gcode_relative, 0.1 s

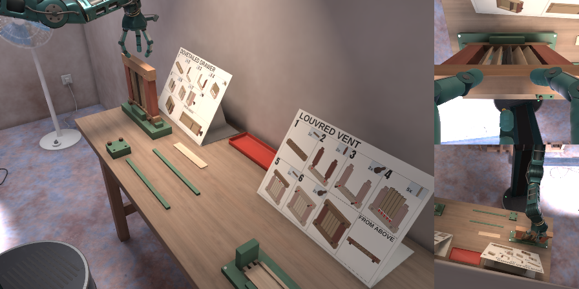R 687 -129 312, -1 1 -100, -77 -64 0, 63, tips 0 -40 152, 35 20 153, -35 20 152. Base. Camera -231 -1141 737, 69 48 -55, 56 -83 -1

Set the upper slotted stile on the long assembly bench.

G91 G1 X0.0 Y0.0 Z0.0 A0.0 B0.0 C0.0 S63.6
